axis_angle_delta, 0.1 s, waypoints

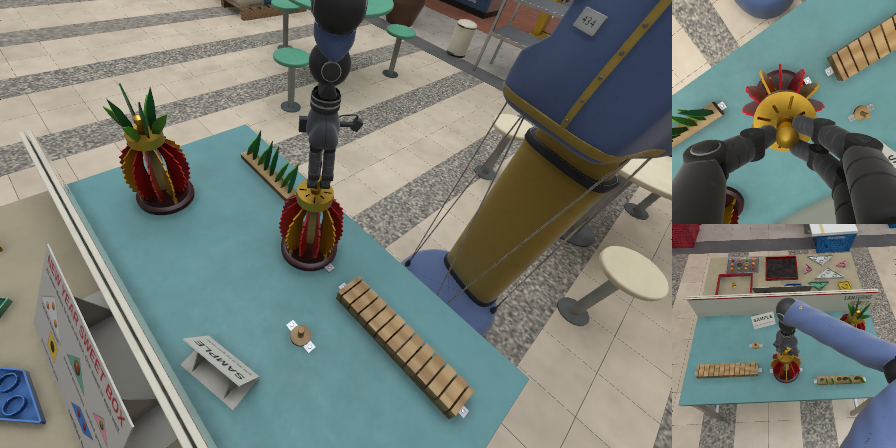R 785 -94 286, 2 3 -100, 32 95 4, 14, tips 0 -19 176, 15 19 178, -15 17 178. Base. Camera 1063 436 813, -37 -54 -76, -90 43 13

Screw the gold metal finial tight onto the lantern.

position: 0.0 0.1 0.2; rotation: 0.01 0.02 -1.00 20.9; gripper: 0.1; thumb: 0.0 1.7 -0.7; index: 0.0 -1.4 -0.5; middle: 0.0 -1.4 -0.6
base: 0.0 0.0 0.0
